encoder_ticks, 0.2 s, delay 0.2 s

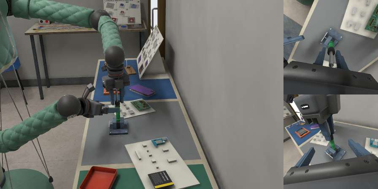R joints 5 11 17 116 70 -84 129, 699 -300 146, 54 75 -37, 81 -58 0, 110. L joints 80 4 -93 82 -100 85 -163, 742 -245 144, 0 0 -100, 88 47 0, 33. Torso joints 779. Base. Camera 902 -1485 743, -4 91 -42, 100 3 -2
2106,2174,2240,3366,2839,1096,3518,110,2957,2088,986,2982,912,3011,197,33,779,0,0,2048

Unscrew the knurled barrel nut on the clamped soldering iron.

2106,2174,2240,3366,2839,1096,3518,110,2957,2088,986,2980,913,3011,197,0,779,0,0,2048
